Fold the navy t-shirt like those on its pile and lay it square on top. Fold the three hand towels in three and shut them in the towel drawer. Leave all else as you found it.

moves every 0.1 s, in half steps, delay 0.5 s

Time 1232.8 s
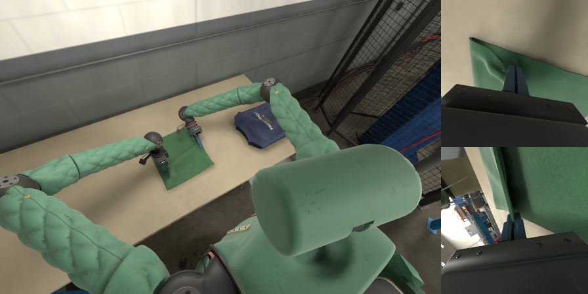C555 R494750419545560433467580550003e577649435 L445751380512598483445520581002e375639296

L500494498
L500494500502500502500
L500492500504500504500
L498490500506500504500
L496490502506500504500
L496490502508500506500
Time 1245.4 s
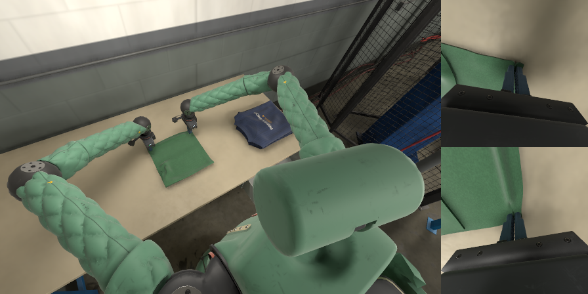C555 R474756452500600500444500583004e582634437 L419756416500600500444500583005e383642309

R504488496 L504486494502500500500
R506476494502500502500 L506476492504500502500
R508466490504502504500 L508466488504500504500
R510458488506502504500 L510460486504500504500
R509454484506500504500e504480500 L509456484506500504500e500500504
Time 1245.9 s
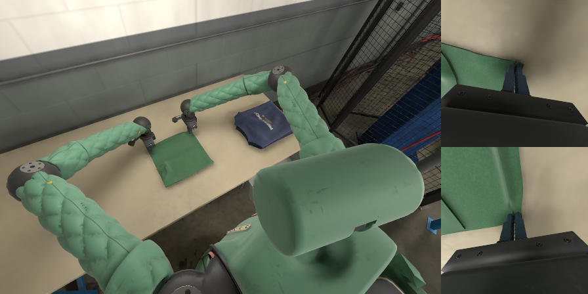C555 R474756452500600500444500583004e582634437 L419756416500600500444500583004e382642309

R511454482506500504500e506478500 L511454480506500504500e494482490
R513456480508500504500e512476500 L515456475508500506500e496474494
R517458473510500506500 L517456473510500508500
R519458469512500510500 L519458467510500512500
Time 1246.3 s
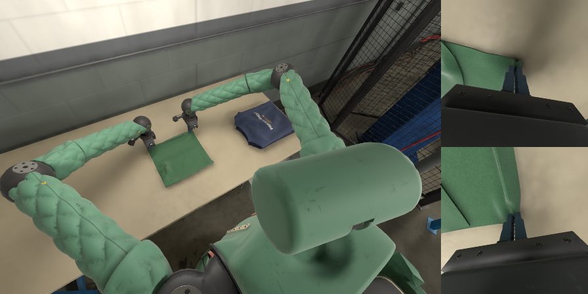C555 R475751451498600503445497583004e585632437 L420751414499600502444497583004e381639307

R525460465516500509500 L523458463514498514500
R527462459518500511500 L527462461515498516500
R526466455516500511500 L525466457515500516500
R526474455516500511500e524492499 L526476455515500516500
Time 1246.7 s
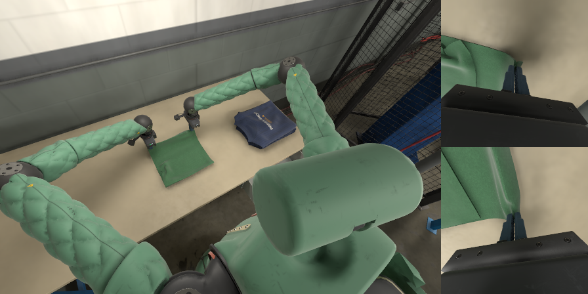C555 R477742447495600508445490583004e590624437 L423742410495600508445491583004e378633302

R528484455518500511500e518496499 L528484453517498515500
R528496453522500513500 L528494453519498519500
R528504451525500515500 L526504451521496523500
R528512451527500517500 L528512451523496523500
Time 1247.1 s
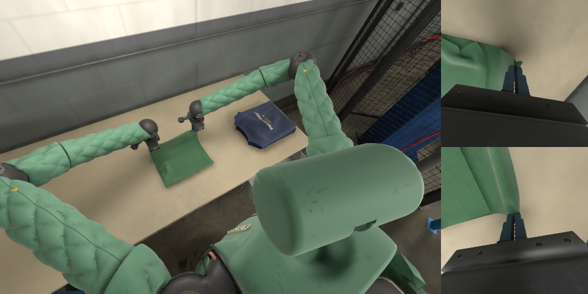C555 R482734439487597520446476581004e599618437 L428734403485597517445477581004e375626297

R530516449527500519500 L530514451525496525500e504530514
R528518451527500519500 L528516453523496523500e507534520
R526520455527500517500 L529518457521496521500
R525524457525500517500e524598495 L527524457521498519500
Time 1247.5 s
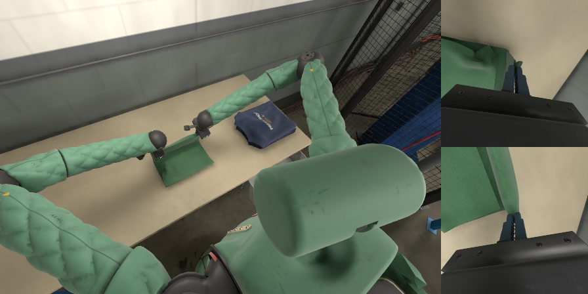C555 R488731431479592532449462577004e606616437 L433731394474593528448463577004e373624293

R525528457525500517500 L525528457519498517500
R527530461525500515500 L523530459517496515500
R523532461525500515500 L523532461516496513500e517550525
R519532467520500513500e504578490 L519532467516498513500e525520543
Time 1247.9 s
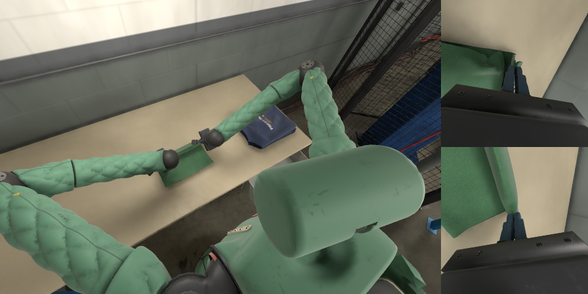C555 R494735420466579551456439566004e611626437 L439735383457580543455440566004e374629294

R515530471518500511500e515584483 L517528473512498512500e545474587
R513524480514500510500e512566486 L513522480508498510500e557450598
R511518484512500508500 L510516486508498508500e553454584
R508512490508500506500 L504512488506498506500e540476557
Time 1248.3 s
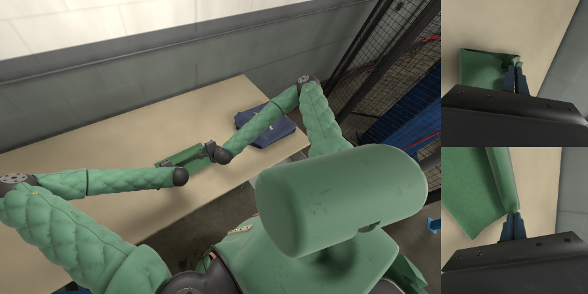C555 R499741411458565563464424554004e615644436 L445741375448568551461427557004e376639298

R502506492506500504500 L500506490e521488529
R500502494
hold
hold
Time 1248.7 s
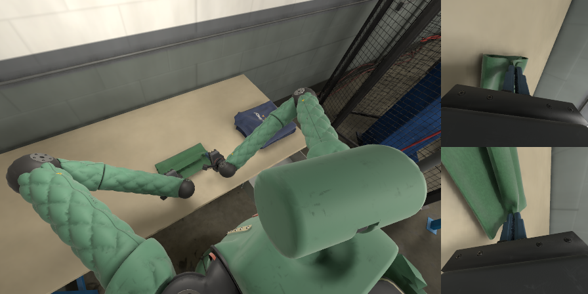C555 R502748406453553570471415544004e618659433 L448747370442559557467420550004e384637312

L502498498
hold
hold
hold
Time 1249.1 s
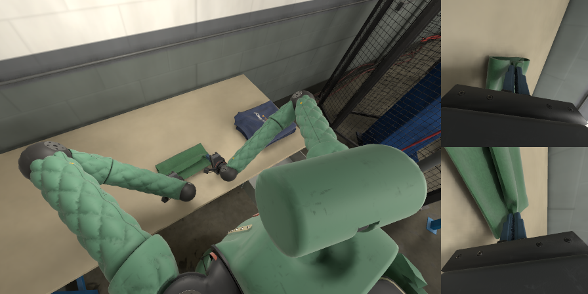C555 R503750405452550572473413541004e617663433 L448749368441557557468418548004e390633320

R498496496
hold
hold
hold
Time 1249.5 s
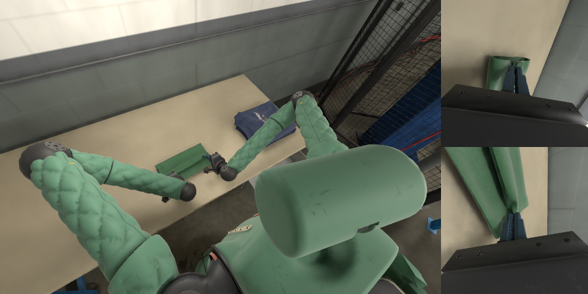C555 R503750405452550572473413541004e617663432 L449749369441557557468418548004e390633320

R502496498500500500508 L502496496502500500510
R502492496500500500520 L502494494502500500520
R504490492 L504492492
R504490488 L506490490
hold
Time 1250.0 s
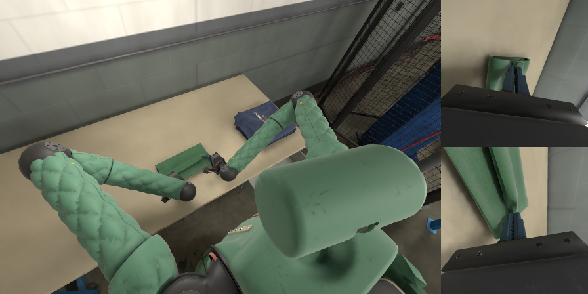C555 R503749405452550572473413541004e617663433 L448749368441557557468418548004e390633320

hold
hold
hold
hold
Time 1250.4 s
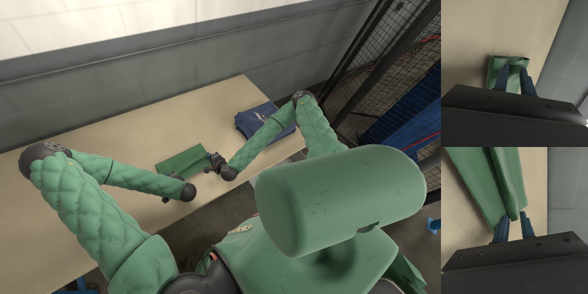C555 R504749405452550572473413542024e618663432 L449748368441557557468418548024e390633320

hold
hold
R502498496 L500498496
R502498494 L502498494
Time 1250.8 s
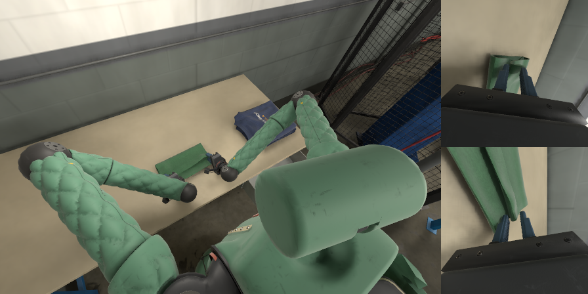C555 R504748404452550572473413542024e618663432 L449748367441557558468418548024e390633320

R502496492500500498500 L502496492
R504496492 L504496492498500500500
R506496490498500498500 L506496490
R508496488 L508496488
R508494486498500498500 L508494486
R507492484498500498500 L507494484498498498500
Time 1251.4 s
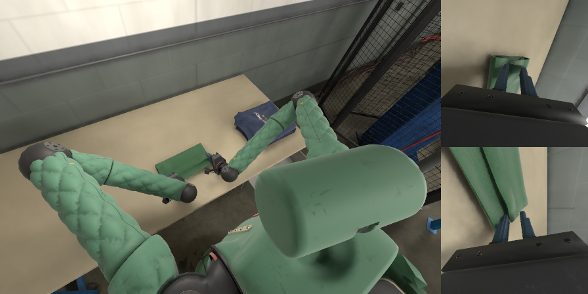C555 R504748403452550572473413542024e618663432 L450748367441557558468418548024e390633320

R507490484498500498500e498492502 L509492484
R509492484496498498500e498490500 L509492484498500498500
R507492484496498498500 L510492486498500498500
R507490484494500496500 L508492486496500498500
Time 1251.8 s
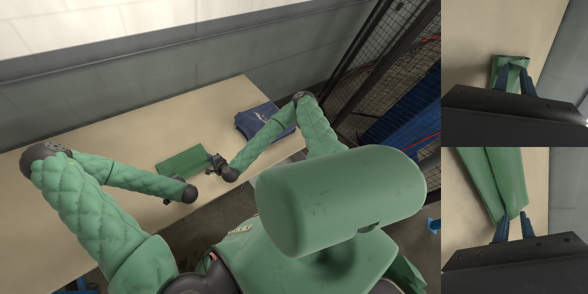C555 R505748402452551572472414543024e618663432 L451747365441557557468419548024e390633320

R508488486490500492500 L508490486492502494500
R507486484486500490500 L510488486490504488500
R507484484486500488500 L510486486488504486500
R505484484484500489500 L510486486488502488500
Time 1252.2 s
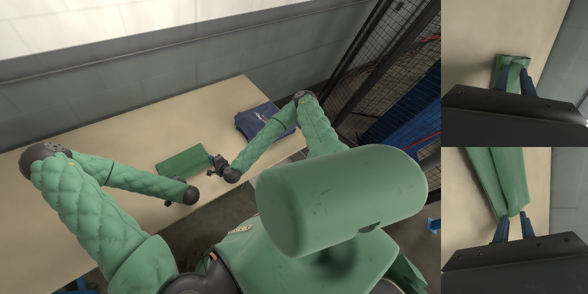C555 R507747399453554570470416545024e619662432 L453746362442559556466420550024e390634320

R504482486484500489500 L510484488488502488500
R504484488484500489500e496468506 L510484490488504486500e475488463
R502484488484500489500 L506486494486504486500e462502445
R498484490482500487500e496480502 L504486496485504484500e460516437
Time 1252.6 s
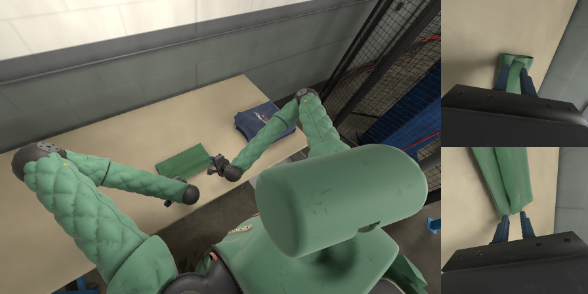C555 R509745396456562565466421551024e621659433 L455744360446565553463425555024e388631318

R496486494479500485500e498468506 L502488498485502484500e462516439
R496488498477500485500e494458506 L502488500483502483500e474500449
R494488500477500485500e492460506 L502488504481502481500
R494490500475500485500e490466504 L500490506481502481500
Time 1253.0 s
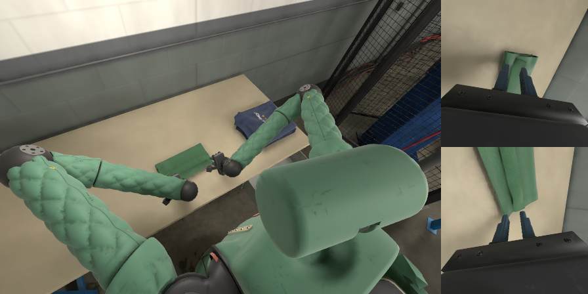C555 R510742394461571558460430559024e621654434 L457742358452574548459433562024e384627312

R492488504475500485500 L500490508481502481500
R492488504475500483500 L498488510481502481500
R490488504477500483500 L498488510481502481500
R486490504479500485500 L496490510481502483500
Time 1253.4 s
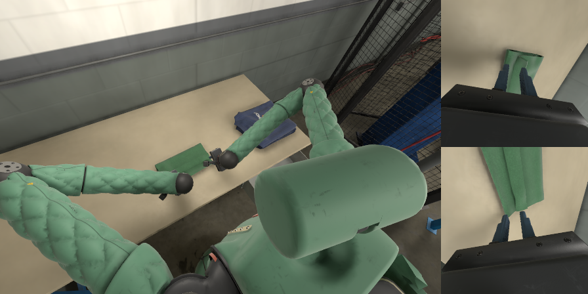C555 R509739393470584545453446570024e621647435 L457739358464585538452448571024e377629301

R486490504482500487500 L496490510483502485500e500480496
R490492504484500489500 L496492512488502486500e500484498
R492492506486500492500 L498492510490502488500
R492494504490500494500 L498494508492500490500
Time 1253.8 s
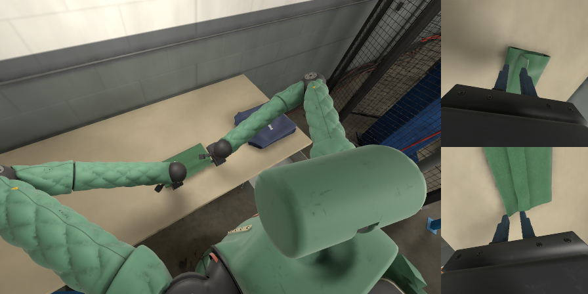C555 R508738394481594529447465578024e620640436 L457738360477594526447466578024e375623295

R496496502494500496500 L498496504494500494500
R498498500496500496500
R500498500
hold
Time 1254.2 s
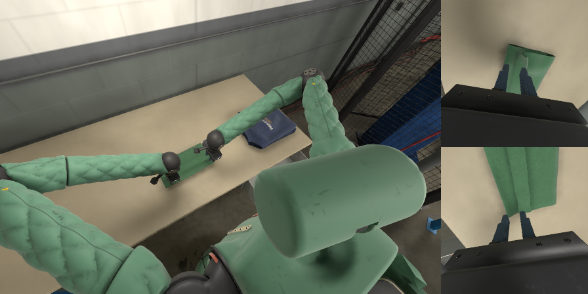C555 R505736395489598518445479581024e616635436 L457736362487598516445479581024e374618293

hold
hold
hold
hold
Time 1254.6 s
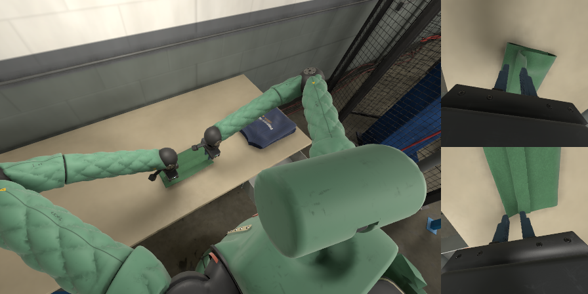C555 R504736396492599511444486582024e615634437 L456736364491599512445486582024e374618293

R502498498 L500498498500500498500
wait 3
R494498502498500500497 L500498506498500500497
R486498506496500498491 L501498516496500498500
R476500515494500494500 L499498532494500496500
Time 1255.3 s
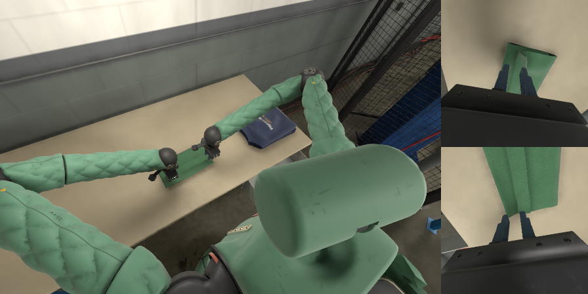C555 R504736396492599511444486582024e615634437 L456736364492599511445486582024e374618292

R467500523490500492490 L498500544490500494487
R459504531488500492500e454502504 L494504552488500490500e519504539
R461508533486500490495e452506504 L490510552486500488494e519512539
R465514531486500490500e454514502 L484516545486500490500e515526532
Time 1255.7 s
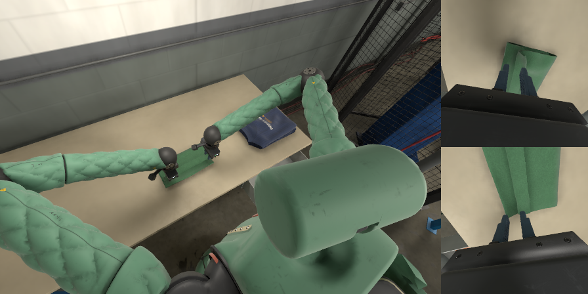C555 R504736396492599511444487582024e615634437 L456736365492599511445487582024e374618293

R473522531486502490500e460520501 L483524537486502490500e509536524
R479538529486500490500e458530499 L481538531486500490500e511546526
R483548523486500492500 L483548523488500490500e515552530
R490550510492500494500 L492544512492500494500
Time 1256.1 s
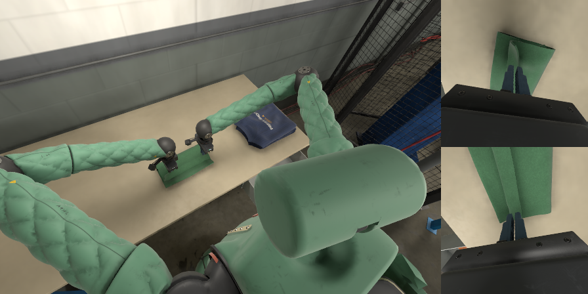C555 R496737403498600503444497583000e609634437 L455737375498600502444497583000e377618298

R500538502498500498500 L498528502498500498500
R504522496500500500500 L502512496
R504512492 L504508492
Re484506499
